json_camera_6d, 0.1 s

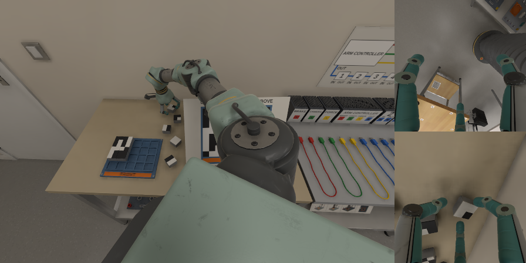R -155 -135 933, 11 44 89, 42 -83 36, 58, tips 0 -37 146, 33 18 147, -33 19 146. L -472 365 36, 0 64 77, 48 -68 56, 142, tips 0 82 147, 71 -41 147, -71 -41 147. Base. Head -62 50. Camera 670, 0 -64 -77
{"right": {"position": [-0.155, -0.135, 0.933], "rotation": [-0.900, -0.339, 0.276, 0.424, -0.831, 0.361], "gripper": 0.058, "thumb": [0.000, -0.037, 0.146], "index": [0.033, 0.018, 0.147], "middle": [-0.033, 0.019, 0.146]}, "left": {"position": [-0.472, 0.365, 0.036], "rotation": [-0.879, -0.367, 0.305, 0.477, -0.675, 0.563], "gripper": 0.142, "thumb": [0.000, 0.082, 0.147], "index": [0.071, -0.041, 0.147], "middle": [-0.071, -0.041, 0.147]}, "base": [0.000, 0.000, 0.000], "head": [-1.074, 0.874]}

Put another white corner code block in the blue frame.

{"right": {"position": [-0.155, -0.129, 0.941], "rotation": [-0.900, -0.339, 0.275, 0.424, -0.831, 0.360], "gripper": 0.054, "thumb": [0.000, -0.035, 0.146], "index": [0.030, 0.017, 0.146], "middle": [-0.030, 0.018, 0.146]}, "left": {"position": [-0.472, 0.365, 0.036], "rotation": [-0.879, -0.367, 0.304, 0.477, -0.675, 0.563], "gripper": 0.142, "thumb": [0.000, 0.082, 0.147], "index": [0.071, -0.041, 0.147], "middle": [-0.071, -0.041, 0.147]}, "base": [0.000, 0.000, 0.000], "head": [-1.073, 0.874]}
